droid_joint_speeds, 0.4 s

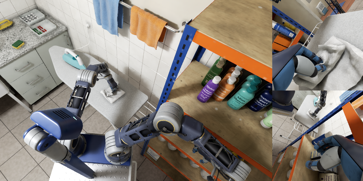R joints 76 30 -41 90 38 100 -153, 167 -547 1249, 0 0 -100, 86 50 0, 37, tips 12 14 105, 18 64 105, 3 65 105, -11 64 102. L joints -7 75 -1 58 37 79 -145, 718 -26 918, -7 -10 -99, 68 72 -13, 0, tips 13 -29 104, 17 -40 105, 4 -38 105, -11 -38 102. Torso joints 691. Camera -32 -202 2106, 54 -1 -84, 7 -100 6

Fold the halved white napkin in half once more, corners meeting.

[0.00, 0.00, 0.00, 0.00, 0.00, 0.00, 0.00, 0.54, 0.000, 0.000, 0.000, 0.000, 0.000, 0.000, 0.000, 0.000, 0.000, 0.000, 0.000, 0.000, 0.10, 0.20, 0.10, -0.24, 0.05, 0.24, -0.02, 1.00, 0.000, 0.000, 0.000, 0.000, 0.000, 0.000, 0.000, 0.000, 0.000, 0.000, 0.000, 0.000, 0.001]
